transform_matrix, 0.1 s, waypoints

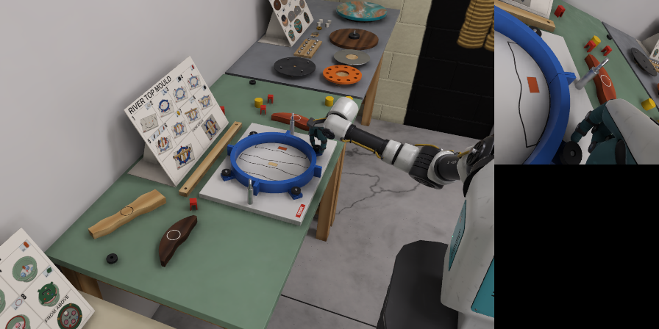R 480 -623 52, -1 0 -100, 71 -70 -1, 19, tips 13 23 124, 18 69 125, 7 45 69, -10 41 63, -21 40 56. Base. Camera 203 648 970, 31 -72 -61, -92 -39 -1
matrix: 0.702 0.712 -0.008 0.480 0.712 -0.702 0.002 -0.623 -0.004 -0.007 -1.000 0.052; gripper: 0.019; thumb: 0.013 0.023 0.124; index: 0.018 0.069 0.125; middle: 0.007 0.045 0.069; ring: -0.010 0.041 0.063; little: -0.021 0.040 0.056
base: 0.000 0.000 0.000

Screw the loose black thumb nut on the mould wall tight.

matrix: 0.701 0.713 -0.007 0.480 0.713 -0.701 -0.002 -0.624 -0.006 -0.004 -1.000 0.052; gripper: 0.009; thumb: -0.003 0.031 0.124; index: 0.033 0.061 0.125; middle: 0.007 0.045 0.068
base: 0.000 0.000 -0.001
